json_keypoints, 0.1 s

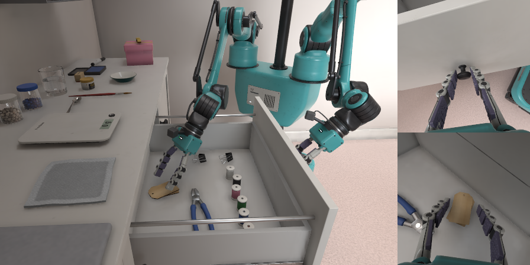R 815 75 47, 60 -15 -79, -24 -97 0, 69. L 563 357 94, 48 -49 -73, -71 -70 0, 33. Camera 1230 602 561, -65 -60 -47, -67 74 -1
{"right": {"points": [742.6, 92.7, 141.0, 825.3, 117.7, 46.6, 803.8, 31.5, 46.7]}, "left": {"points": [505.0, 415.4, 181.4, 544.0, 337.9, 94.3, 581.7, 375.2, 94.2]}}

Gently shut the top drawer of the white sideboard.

{"right": {"points": [711.3, 80.6, 184.2, 793.9, 105.3, 89.7, 772.2, 19.2, 89.9]}, "left": {"points": [505.5, 417.4, 181.0, 555.9, 351.9, 93.3, 570.5, 366.4, 93.3]}}
